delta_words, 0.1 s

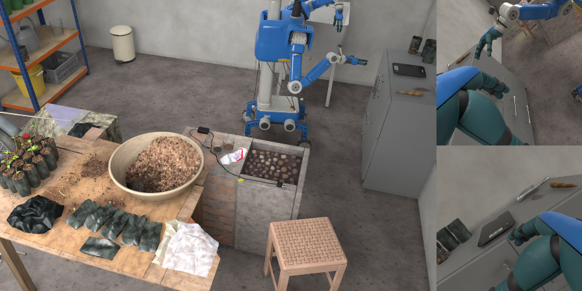R 1017 1269 2531, 72 26 64, 66 0 -75, 96, tips 15 -9 124, 21 102 126, 4 103 126. L 935 1201 2935, 0 100 0, -8 0 100, 96, tips 15 12 123, 21 -106 124, 4 -106 125. Base. Camera 2137, 0 63 77, 100 0 0

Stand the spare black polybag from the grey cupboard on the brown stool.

R left 1 up 1 tipaway 0t500500501i500500500m500500500 L left 1 tipaway 0 B556513541
